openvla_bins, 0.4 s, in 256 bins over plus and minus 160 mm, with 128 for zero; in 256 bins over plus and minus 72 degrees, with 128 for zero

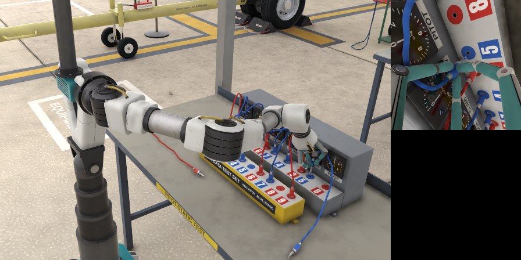R 432 122 1586, 37 57 73, -91 5 42, 10, tips 0 -12 199, 6 4 198, -13 9 200. Base. Camera 1020, 1 -87 -49

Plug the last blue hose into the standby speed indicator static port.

128 132 129 127 129 126 0 128 128 128 128 128 128 128 128 128 128 128 128
